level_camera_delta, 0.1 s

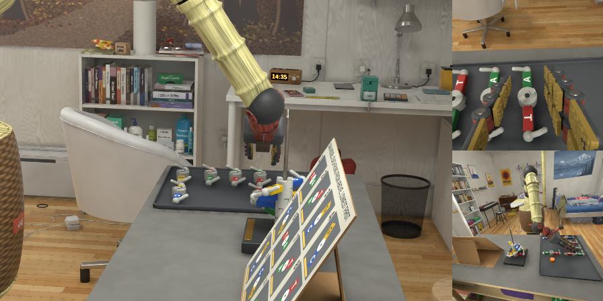R 102 446 1800, 4 58 81, 100 1 -5, 45. Camera 527, 1 24 97, 100 -3 0

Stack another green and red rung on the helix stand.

R499508502
